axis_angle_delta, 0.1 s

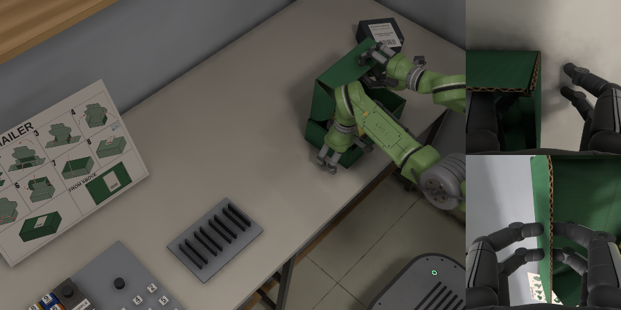R 577 -22 233, 96 4 -27, -27 0 -96, 0, tips 19 -6 128, 18 8 130, -18 9 129, -18 -6 128. L 491 130 17, 1 -2 -100, -4 100 -2, 50, tips 18 33 146, 18 -32 146, -18 -32 147, -18 33 146. Base. Camera 23 961 1237, 44 -41 -80, -68 -74 0

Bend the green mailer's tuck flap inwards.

right position: 0.0 0.0 -1.2; rotation: -0.22 0.98 -0.02 1.3; thumb: 0.0 0.7 -0.5; index: 0.0 -1.6 -1.1; middle: 0.0 -1.4 -0.9; ring: 0.0 1.4 -0.7
left position: -0.5 0.0 -1.3; rotation: 0.86 0.47 -0.19 1.4; gripper: 5.8; thumb: 0.0 0.0 0.0; index: 0.0 -0.9 0.2; middle: 0.0 -0.7 0.2; ring: 0.0 0.0 0.0
base: 0.0 0.0 0.0
